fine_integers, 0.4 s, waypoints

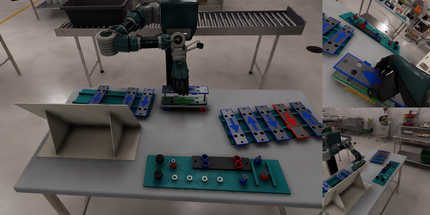R 457 59 121, -1 13 -99, 100 3 0, 50, tips 15 15 124, 21 80 125, 4 80 125, -13 80 121, -27 76 109. Base. Camera 1315 31 751, -75 -8 -66, -8 100 -4
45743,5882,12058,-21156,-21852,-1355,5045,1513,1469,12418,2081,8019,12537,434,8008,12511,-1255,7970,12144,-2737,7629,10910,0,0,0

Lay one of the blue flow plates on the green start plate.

45750,5894,7019,-21046,-21928,-1328,3579,1593,3975,11915,2052,6649,12344,385,7317,12418,-1225,7670,12150,-2730,7614,10910,2,4,-1
